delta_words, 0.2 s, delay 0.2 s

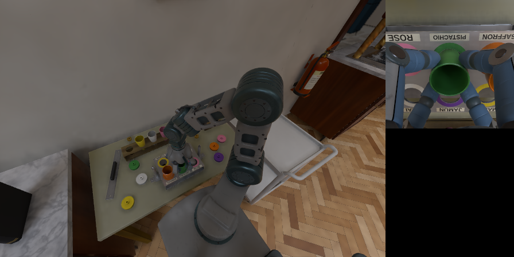R -57 653 339, 0 100 0, -96 0 29, 39, tips 0 -29 157, 29 0 157, 0 29 157, -29 0 158. Base. Camera 753, 0 76 65, 100 0 0

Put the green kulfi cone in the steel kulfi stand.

R left 1 down 1 tipaway 0 close 15t500506498i490500496m500494497r510500496 B500500500
